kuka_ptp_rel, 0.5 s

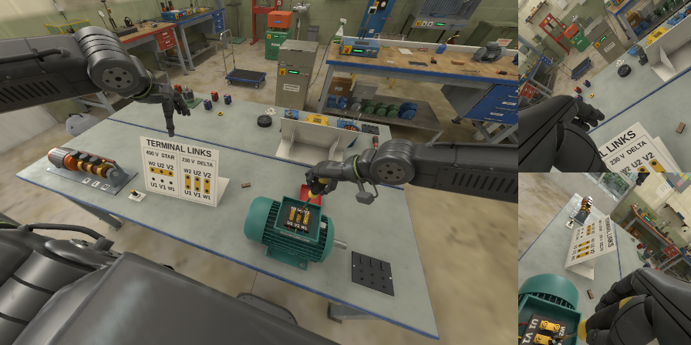R joints 112 40 -122 117 98 -26 1, 447 -35 394, -1 6 -100, 35 94 6, 22, tips 12 22 104, 18 53 105, 3 59 105, -10 51 101, -23 53 91. L joints 8 109 4 124 84 -64 53, 444 371 527, 0 0 -100, -98 -21 0, 81, tips 13 10 103, 18 -89 104, 3 -90 105, -11 -90 102, -24 -88 86. Torso joints 937. Base. Camera 127 27 802, 61 21 -77, 33 -94 0

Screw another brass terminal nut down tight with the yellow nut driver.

R: PTP_REL {A1 1.90, A2 -10.77, A3 2.73, A4 5.72, A5 -36.04, A6 -21.70, A7 69.48}
R: GRIP(6.3)
R: SET_thumb({thumb_x 1.1, thumb_y -0.9, thumb_z -0.1})
L: PTP_REL {A1 -0.44, A2 0.18, A3 0.36, A4 -0.19, A5 0.15, A6 0.12, A7 -0.04}
